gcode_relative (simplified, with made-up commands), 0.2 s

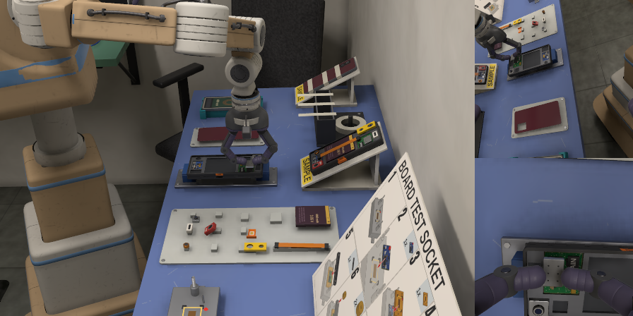R 389 -308 53, 0 0 -100, -91 40 0, 11, tips 0 -14 130, 0 13 130. L 297 67 301, -10 -74 -67, -83 43 -35, 126, tips 0 75 146, 0 -74 147. Base. Camera -22 -1456 800, 27 81 -51, 93 -35 -6

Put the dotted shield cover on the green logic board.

T1 G91 G1 X-0.2 Y3.6 Z-2.2 A0.0 B0.0 C0.0 S0.0
